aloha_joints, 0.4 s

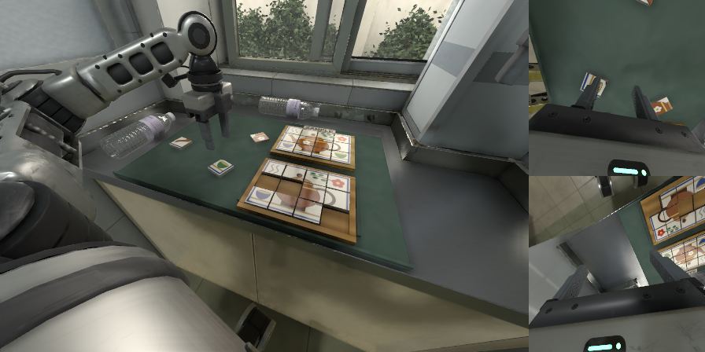R joints 145 21 -113 80 -41 101 -128, 399 -99 261, 0 0 -100, 0 100 0, 110. L joints 92 77 -72 110 97 -108 -47, 373 372 65, 0 0 -100, 99 16 0, 56. Torso joints 217. Base. Head 34 42. Camera 109 47 297, 61 42 -67, 56 -83 0
[1.604, 1.342, -1.255, 1.913, 1.700, -1.891, -0.815, 0.51, 2.535, 0.373, -1.971, 1.389, -0.710, 1.763, -2.226, 1.00, 0.217, 0.000, 0.000, 0.000, 0.600, 0.734]

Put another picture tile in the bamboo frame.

[1.560, 1.502, -1.232, 1.746, 1.632, -1.895, -1.209, 0.51, 2.535, 0.372, -1.971, 1.388, -0.711, 1.763, -2.226, 1.00, 0.217, 0.000, 0.000, 0.000, 0.598, 0.733]
